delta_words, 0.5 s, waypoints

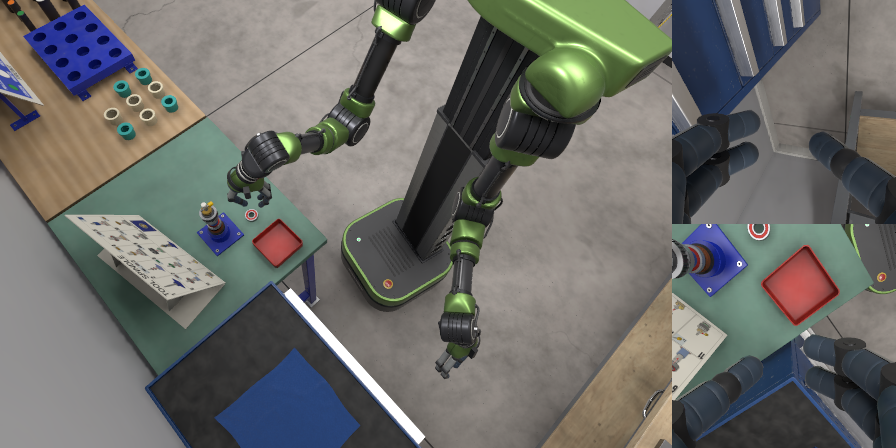R -201 1052 525, 0 100 0, 98 0 19, 26, tips 0 -22 145, 12 21 147, -12 21 147. L 362 1270 110, -11 88 -46, 84 33 43, 32, tips 0 25 146, 12 -24 147, -12 -24 147. Base. Camera 2257, 2 92 40, 100 -3 0

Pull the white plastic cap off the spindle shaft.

R left 17 down 75 near 10 tipaway 0 close 1t500501500i500500500m500500500 L left 35 up 15 away 25 tipnear 3 cw 17 tipright 2 open 1t500500500i500499500m500499500
